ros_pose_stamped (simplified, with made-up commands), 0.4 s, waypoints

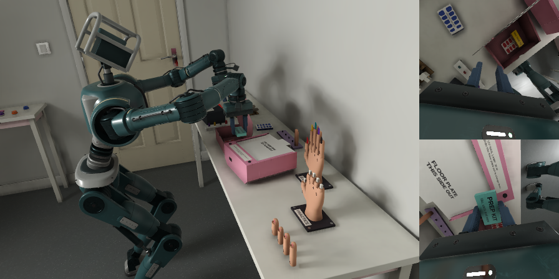R 518 -174 146, 1 0 -100, -100 1 -1, 39. L 546 121 195, 12 -25 -96, -78 -62 6, 31. Base. Camera 203 -1317 662, 15 90 -42, 98 -20 -9
right_pose: {position: {x: 0.5175, y: -0.1745, z: 0.1462}, orientation: {x: -0.704, y: 0.710, z: -0.003, w: 0.001}}
right_gripper: {position: 0.0394}
left_pose: {position: {x: 0.5463, y: 0.1210, z: 0.1949}, orientation: {x: 0.894, y: -0.427, z: 0.107, w: 0.087}}
left_gripper: {position: 0.0311}
base: {forward: 0.0000, left: 0.0000, turn_left: 0.000}

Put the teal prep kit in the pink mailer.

right_pose: {position: {x: 0.5016, y: -0.0226, z: 0.1320}, orientation: {x: -0.705, y: 0.710, z: -0.002, w: 0.003}}
right_gripper: {position: 0.0363}
left_pose: {position: {x: 0.5755, y: 0.1413, z: 0.1938}, orientation: {x: 0.771, y: -0.609, z: 0.132, w: 0.131}}
base: {forward: 0.0001, left: -0.0002, turn_left: 0.000}
